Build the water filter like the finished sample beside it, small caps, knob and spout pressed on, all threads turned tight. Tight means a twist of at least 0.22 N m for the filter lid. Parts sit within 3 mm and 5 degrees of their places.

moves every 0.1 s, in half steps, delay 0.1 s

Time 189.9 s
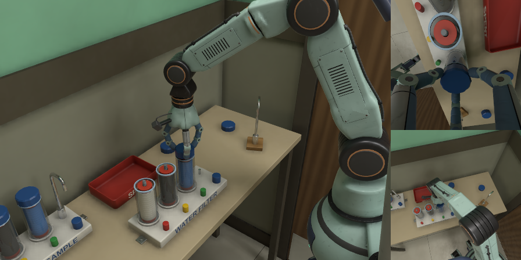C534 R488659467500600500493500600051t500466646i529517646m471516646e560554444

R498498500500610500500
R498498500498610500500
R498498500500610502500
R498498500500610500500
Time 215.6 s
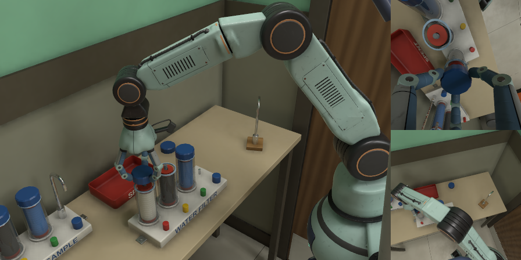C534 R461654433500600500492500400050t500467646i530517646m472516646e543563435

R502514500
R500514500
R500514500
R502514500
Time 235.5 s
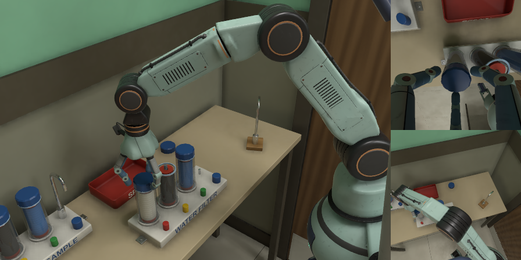C534 R462659433500600500594500533063t500460647i534520647m466519647e542564435

R500500500500392500500
R500500500500386500500
R500500500500386500500
R500502500500388500500
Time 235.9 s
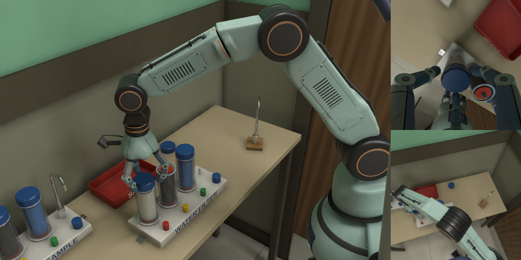C534 R462659434500600500541500591065t500460647i535520647m465520647e542564435

R502502500500388500500
R502500500498386500500
R500498500498386500500
R500500500500388500500
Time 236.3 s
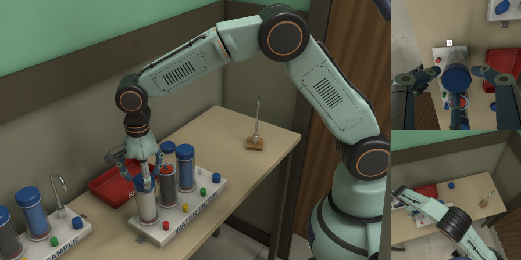C534 R462659433500600499459501591065t500459647i535520647m465520647e542564435

R500500500500388500500
R500500500500386500500
R500500500500388500500
R500500500500388500500
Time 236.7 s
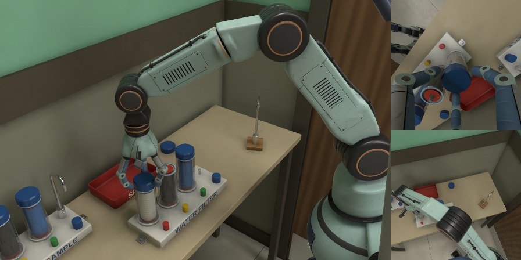C534 R462659434500600499405500530065t500459647i535520647m465520647e542564435

R500500500500386500500
R500500500500386500500
R500500500500386500500
R500500500500388500500
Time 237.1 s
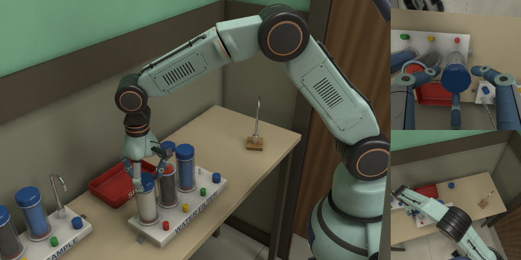C534 R462659434500600500415500448065t500459647i535520647m465520647e542564435

R500500500500388500500
R500500500500396500500
R500500500500434500500
R500500500500476500500
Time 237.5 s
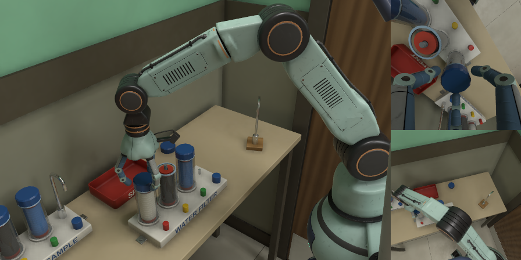C534 R462659434500600500475500403065t500459647i535520647m465520647e542564435

hold
hold
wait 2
R498502500
R498504500
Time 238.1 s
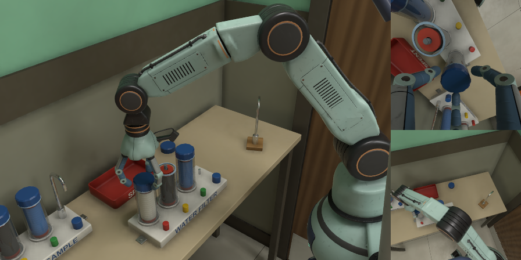C534 R462659434500600500479500402065t500459647i535520647m465520647e542564435

hold
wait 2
Rt500506500i495497500m504497500
R500500500500502500500
Rm504497500
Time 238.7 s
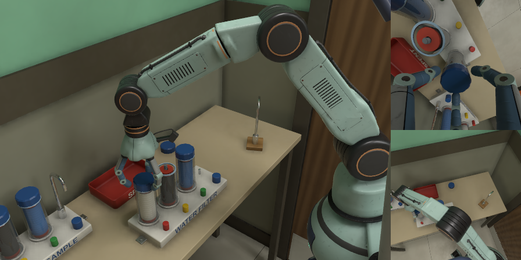C534 R462659433500600500479500402063t500460647i534520647m466520647e542564435

R500500500500504500500t500501500i495497500m504498500
R500500500500506500500i498499500m504498500
R500500500500514500500t500501500m501500500
R500500500500550500500t500508498i491495497m508495498
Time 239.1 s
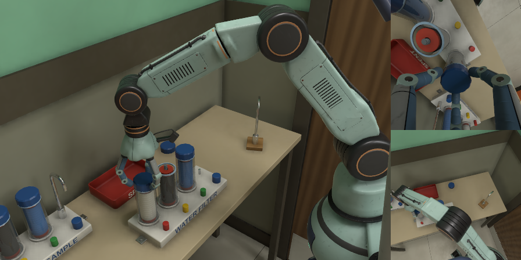C534 R462660434500600500476500403055t500464647i530517647m470518647e542564435

R500500500502590500500t500515495i483491493m515490494
R500500500502606500500t500519494i478488491m521487491
R500500500500610500500t500517494m520487491
R500498500500614500500
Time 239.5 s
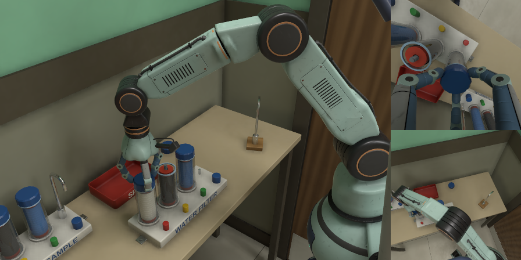C534 R462660433500600500422501438050t500467646i528516646m471517646e541564435

R500498500500612500500i480490492
R500498500500610502500
R500496500500610502500
R500496500500612500500
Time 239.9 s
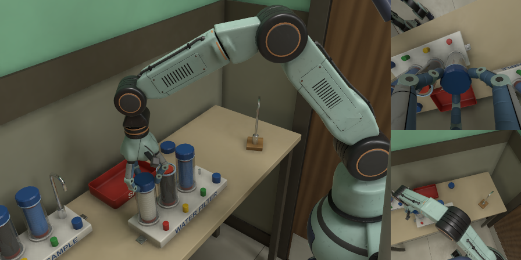C534 R462660433501600500401501517050t500467646i528516646m471517646e541565435

R500498500502610500500
R500498500502612500500
R502496500502612500500
R502496500500612500500
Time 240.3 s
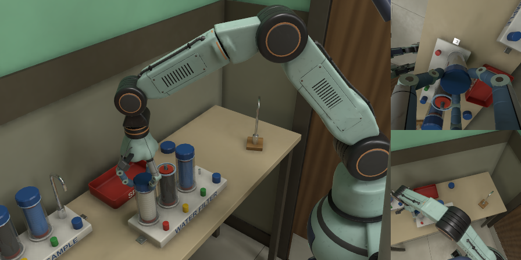C534 R462660433501600499447501585050t500467646i528516646m471517646e541565435

R502498500500604500500m520486491
R502496500502578500500
R502496500502546500500
R500496500500532500500
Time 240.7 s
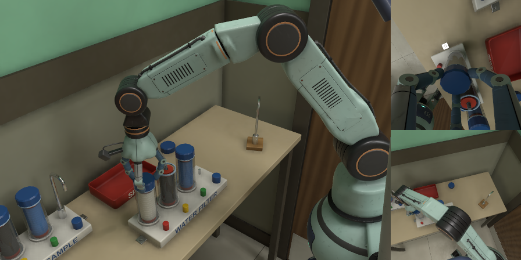C534 R462660434500600499506501600050t500467646i528516646m471517646e541564435

R500496500500530500500i479491492m518484491
R500496500500530498500
R500496500500528498500i477494492m517483491
R500500500500492500500
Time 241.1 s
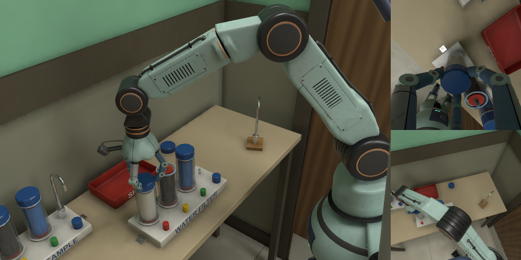C534 R462660434500600499528501596050t500467646i530513646m473519646e541564435

Ri475497492m516482491
hold
hold
hold
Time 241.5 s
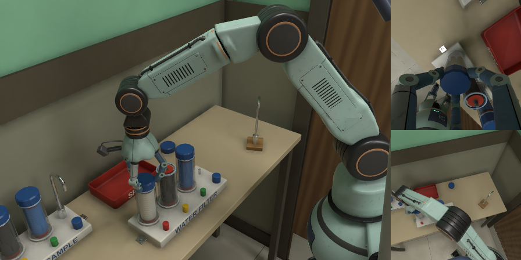C534 R461660434500600499524501597049t500467646i528515646m471517646e542564435

R502498499500502500500t500509497i487496496m512490495
Rt500502500i498499500m502498500
Rt500498500i501501500m499501500
Rt500496500i503502500m497501500
R502496500t500492500i507505500m493503500
R502490500t500485500i513509500m487507500
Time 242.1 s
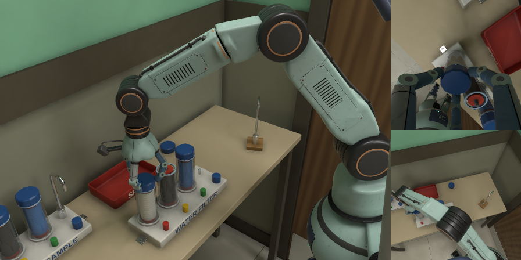C534 R462660434499600500524501597054t500465646i531516646m469518647e542564435

R501470502500498500500t500489500m490506500
R500454508500496500500i507505500m494504500
R501452531500488500500i501502500
R503462556500476498500
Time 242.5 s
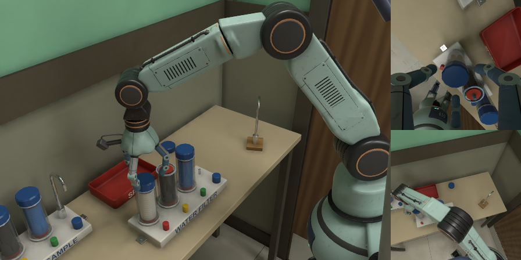C534 R462654434499600499523501597080t500452646i542524646m458524647e544563435

R505480575500468498500i499500500
R507496584500466500500
R508508588500464500500
R508514588500462500500
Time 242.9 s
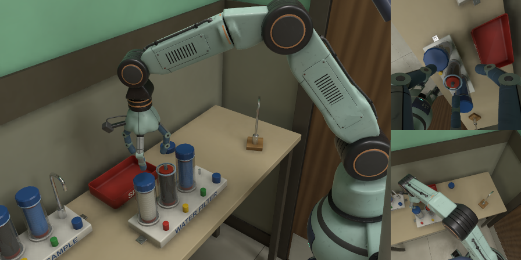C534 R463649449500600499502501600080t500452646i542524646m458524647e545562440

R506518588500462500500
R506522588502462500500
R506526588502462499500
R507528586502464499500
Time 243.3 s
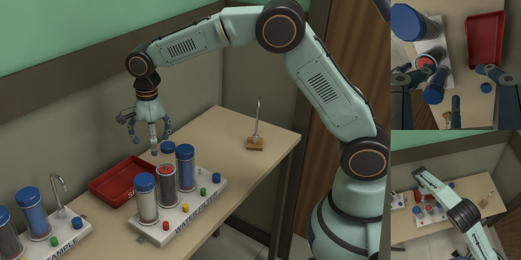C534 R465653468500600499473501596080t500452646i542524646m458524647e544564447

R508534588500464500500
R506536590500462500500
R508538588502462500500
R507540586502462500500
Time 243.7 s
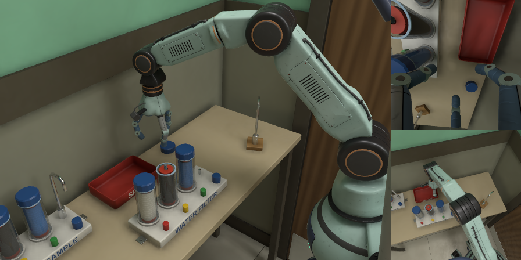C534 R466660488501600499448501585080t500452646i542524646m458524647e541569456

R508544588502462500500
R506548588500464500500
R507554586500464500500
R507560586502464500500
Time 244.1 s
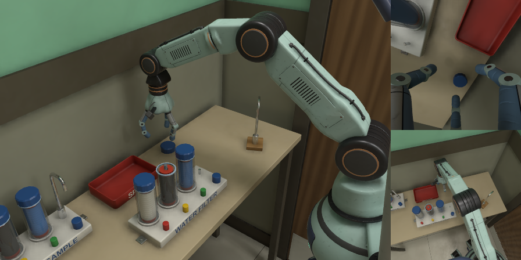C534 R468670507501600499426501567080t500452646i542524646m458524647e537577465

R506566581502466500500
R507570569502470500500
R506564546502480500500
R503550523502490500500
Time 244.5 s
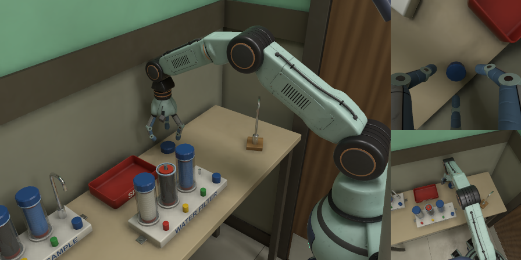C534 R469684524501600500411501547080t500452646i542524646m458524647e533589476

R500528508
R500508502500498500500
hold
hold
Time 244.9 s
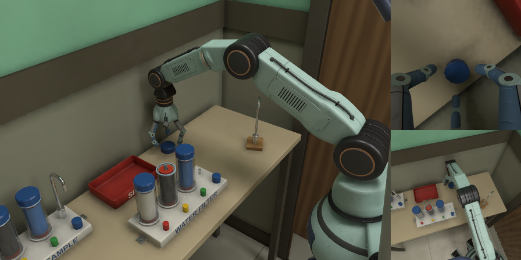C534 R469691527501600500409501542080t500452646i542524646m458524647e532594479

R499516498500500502500t500505500i496497500m504498500
R496532499
R496538499i496497500m504498500
R498530500t500505500i496498500m504497500
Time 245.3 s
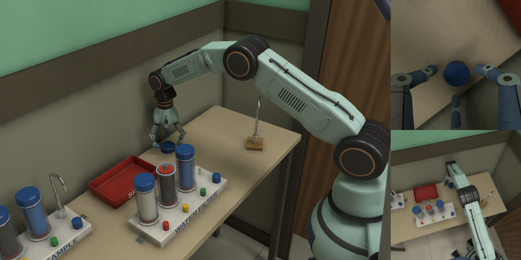C534 R469695527500600500409500542073t500456646i539522646m461523647e531597479

R500518500t500505500i496498500m504497500
R500506500i496498500m505497500
Rt500504500i496498500m505497500
Rt500504500i496498500m505498500
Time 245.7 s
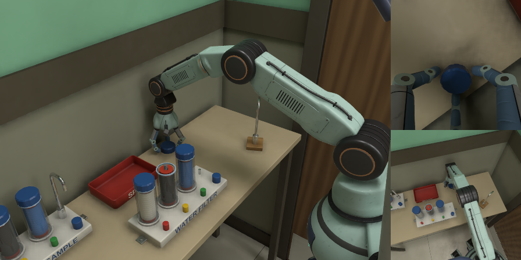C534 R469698527500600500409500542064t500461646i535520647m465520647e531598480

Rt500504500i496498500m505497500
Rt500504500i496497500m505497500
Rt500504500i496497500m505497500
R500496500t500500501i499500500m501499499
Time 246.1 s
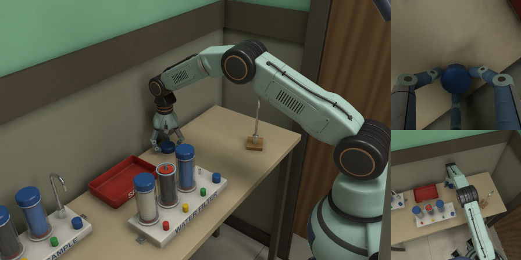C534 R469698527500600500409500542055t500465646i531518647m470518647e531598480

R500474500t500505499i493497498m507496497
R500446498t500510497i487493496m514492495
R500420490500494500500t500514495i483490493m518490493
R501404478500488500500i484491494
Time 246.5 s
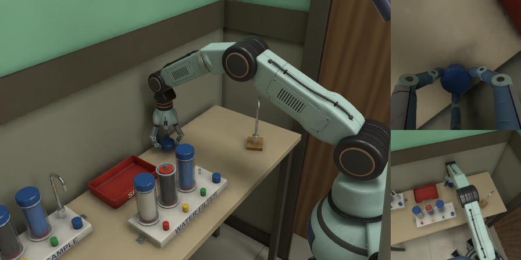C534 R469693527500600500409500542052t500466647i529517646m471517646e532595479

R502400464500480500500m517490494
R503406449500474500500
R506416438500468500500
R506430431500464500500
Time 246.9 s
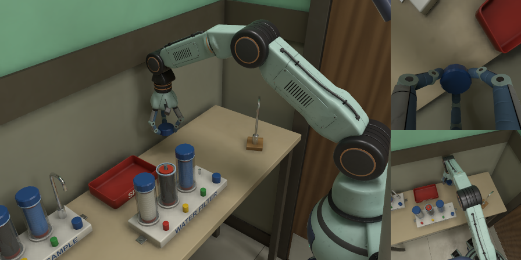C534 R469672519499600500404499529050t500467646i529517646m472517646e537582472

R506442430500464498500
R504452429499464498500
R504460431498462500500
R504466431498462500500
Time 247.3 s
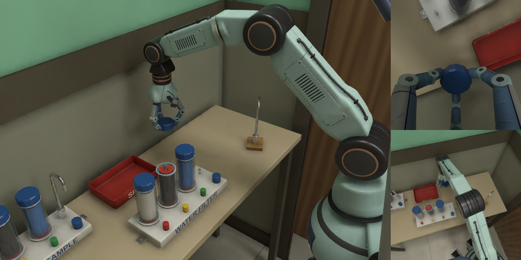C534 R471659504500600500400500502050t500467646i529517646m472517646e542571462

R504470429500464500500
R506474430500464500500
R506478430498462500500m516489494
R506482430499462498500
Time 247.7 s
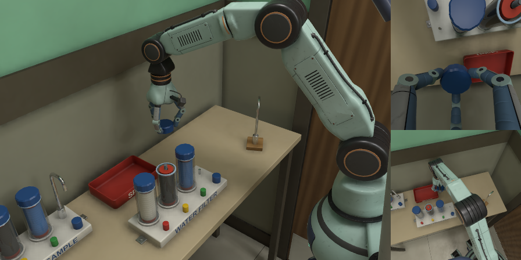C534 R472652489499600500403499474050t500467646i529517646m472517646e547564454

R504486429500464498500
R504486429500464500500
R506488428498462500500
R506494430498462500500
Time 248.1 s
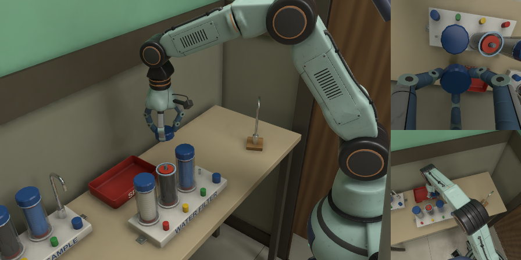C534 R473649473499600500414500448050t500467646i528517646m471516646e551559447

R504496429500464500500
R504500429500464500500
R506506438498468500500
R505512450498472500500
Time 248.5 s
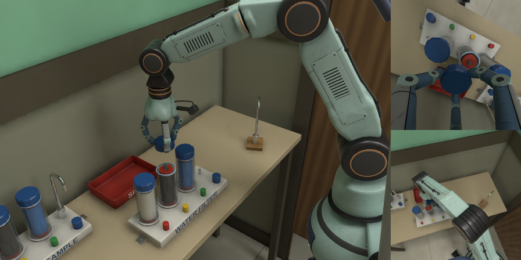C534 R474648458500600500432500426050t500467646i528517646m471516646e554556442

R503524468498482500500
R501532486
R499526498
R500510500500500500500
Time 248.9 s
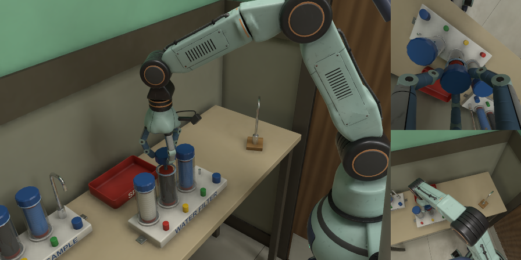C534 R475653450500600499443499418050t500467646i528517646m471516646e554556440

R500500500
hold
R500500500
R498506500
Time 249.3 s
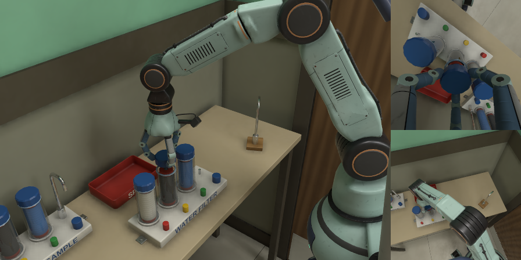C534 R475654450500600500443499418050t500467646i528517646m471516646e553557440

R498512500
R498514500
R500514500
R500514500
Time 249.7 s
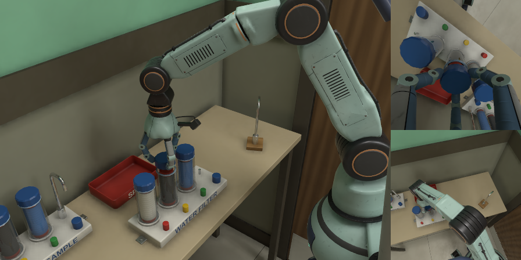C534 R474656450500600499443499418050t500467646i528517646m471516646e552557440

R500514500
hold
hold
hold
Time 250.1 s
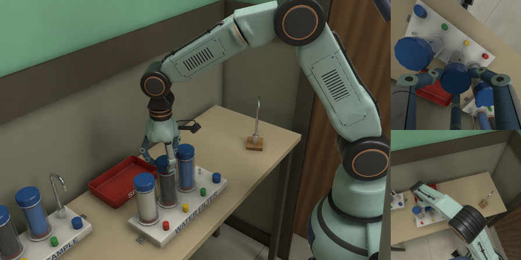C534 R474658450500600499443499418050t500466646i529516646m472516646e552558440

R500502500500544500500
R500502500500588500500
R500502500500606498500
R498502500499608498500
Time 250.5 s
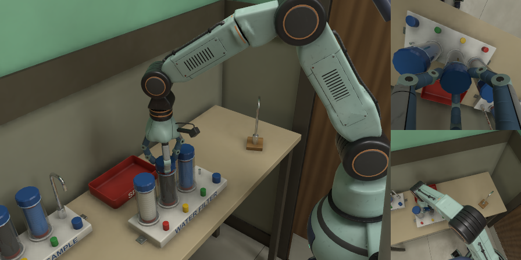C534 R474659450499600500420499440050t500466646i529516646m472516646e552558440

R498502500498608500500
R500502500500608500500
R500502498500608500500
R499502498498606500500
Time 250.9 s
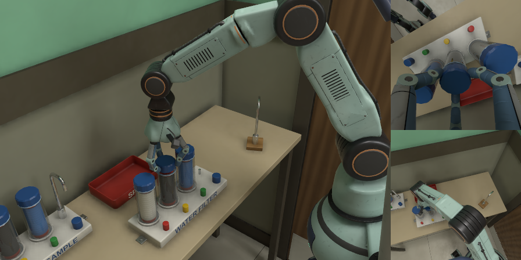C534 R474659451500600500401500516050t500466646i528516646m472516646e552558440

R499502498498606500500
R499502498498608500500t500513496i487492495m516489494
R499502498498608500500
R499502498498608500500
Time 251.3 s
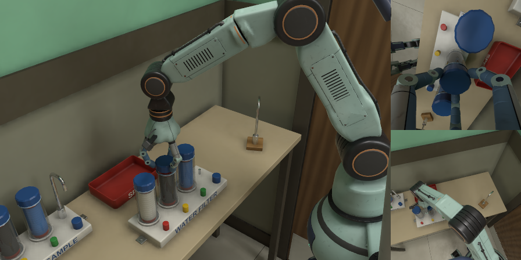C534 R475659451500600500443500582050t500466646i528516646m471516646e551558440

R497502497500606500500
R497502497500606502500
R497502497500606502500
R496502499498608501500
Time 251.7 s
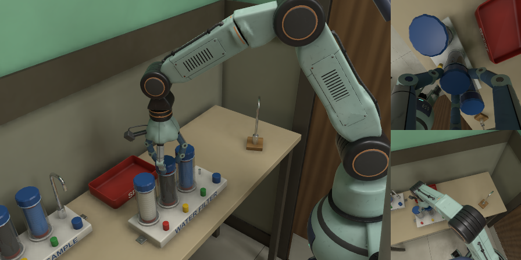C534 R475659450500600500529500596050t500467646i527517646m471516646e551558440

R496502499498608501500
R496502499500606502500
R496502499500608500500
R496502499500602500500
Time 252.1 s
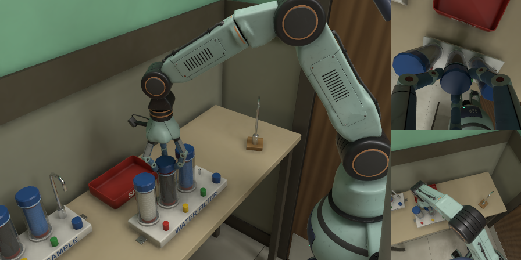C534 R475659450500600499584500555050t500467646i528517646m471516646e551558440

R496502499500564502500i487490495m516489494
R496500501501522502500
hold
hold
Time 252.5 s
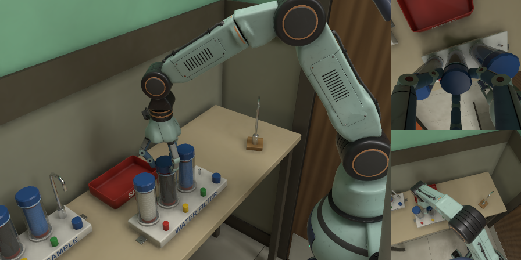C534 R475659450500600499600500509050t500467646i528517646m471517646e551558440

R498500500500500500500
hold
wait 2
R500500500500500500500
hold
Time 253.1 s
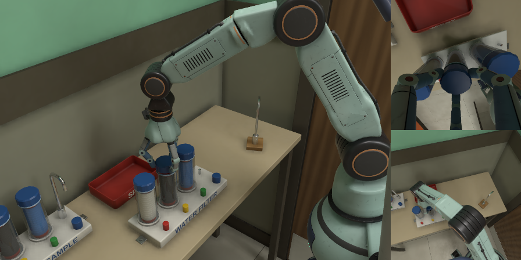C534 R475659450501600499600499508050t500467646i529517646m472517646e551558440

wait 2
Ri487492496m514488495
R498500501t500506498i494496498m507494498
R496500501501500502500t500499500i501500500m500501500
R496502501501498502500t500497500i502501500m498501500
Rt500495500i504501500m497502500
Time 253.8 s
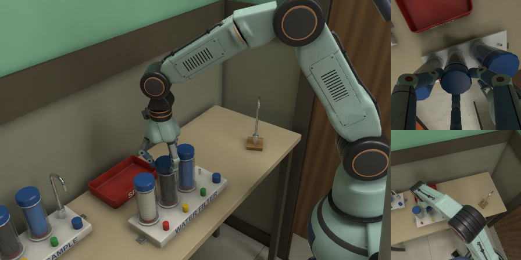C534 R475659450501600499600500508051t500467646i529517646m471517646e551558440

R498502501500496502500i504501500m497501500
R500500500500486502500i503501500
R500498500500448500500m498500500
R500498500500410500500
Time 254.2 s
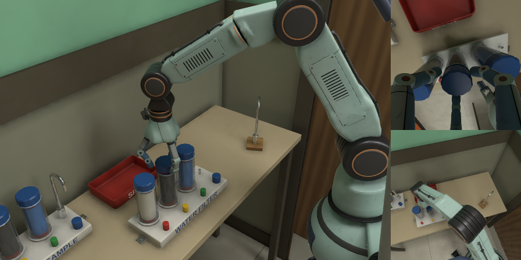C534 R474659450499600499599501513060t500462646i533519646m467519646e551558440

R500498500500392500500t500499500i501501500m498501500
R500496500500392500500
R500496500502390500500t500498500
R500498500502388500500t500499501
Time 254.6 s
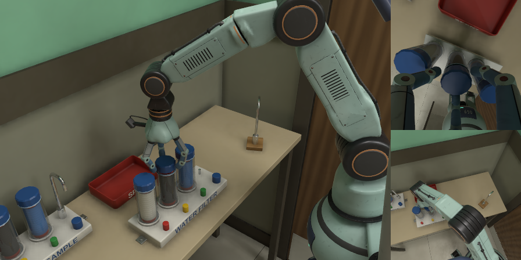C534 R474659450500600499565501576062t500461646i534519646m466520646e551558440

R500498500500390500500t500499501
R500498500500388500500
R500498500500390500500
R500500500500388498500
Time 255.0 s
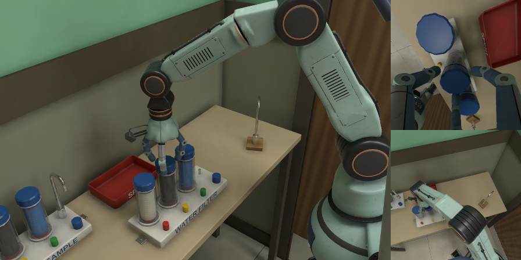C534 R474658450500600500487500599064t500460647i534520646m465520646e552558440

R500500500500390498500
R500500500500390500500
R500500500500388500500
R500500500500390500500
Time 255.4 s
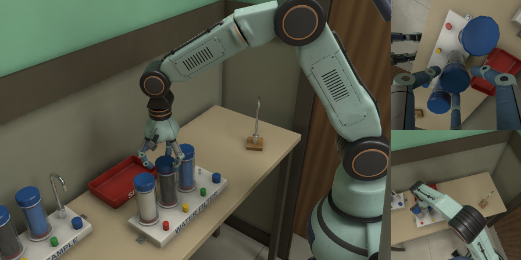C534 R474658450500600500412500548064t500460647i534520646m465520646e552558440

R500500500500390500500
R500500500500390500500
R500500500500390498500
R500500500500390498500
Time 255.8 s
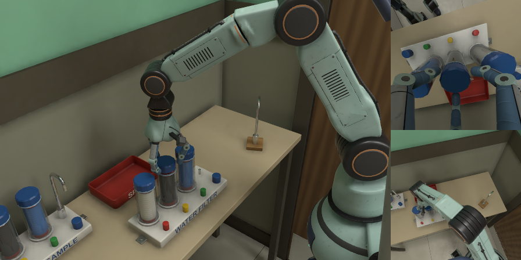C534 R474658450500600500402500478064t500460647i534520646m465520646e552558440

R500500500500388500500
R500500500500388500500
R500500500500388500500
R500500500500388500500
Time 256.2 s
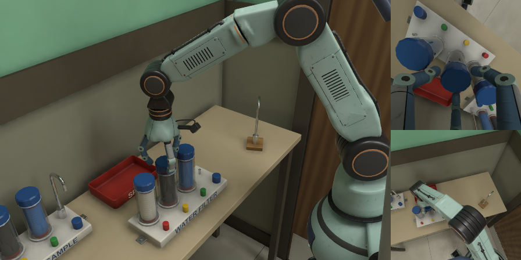C534 R474658450500600500450500413064t500460647i534520646m465520646e552558440

R500500500500390500500
R500500500500390500500
R500500500500390500500
R500500500500390500500
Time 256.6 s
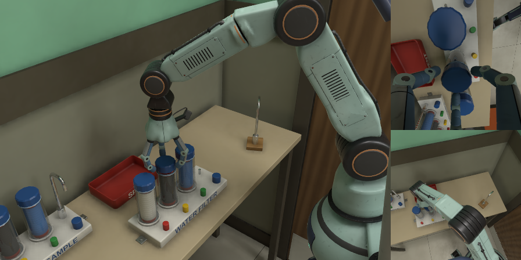C534 R474658450500600500531500405064t500460647i534520646m465520646e552558440

R500500500500388500500
R500500500500396500500
R500500500500436500500
R500500500500476500500
